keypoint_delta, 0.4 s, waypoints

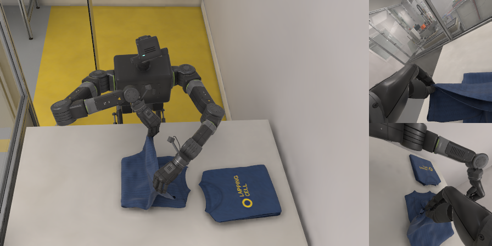R -34 1462 1190, 7 100 -6, 82 -9 -56, 0, tips 13 39 125, 22 52 126, 3 50 127, -12 47 121, -28 49 109. L 0 1461 885, -21 95 -21, 74 30 60, 0, tips 15 -43 124, 19 -55 126, 6 -49 126, -13 -47 122, -27 -49 110. Base. Camera 2465, 6 76 65, 100 -8 0

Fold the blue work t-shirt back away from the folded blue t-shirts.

R450470501501500500499500496t504520493i498490496m502492496r500500500l500501500 L456462504487497492489495492t505467482i499521490m499511494r500500500l500500500 B500500500
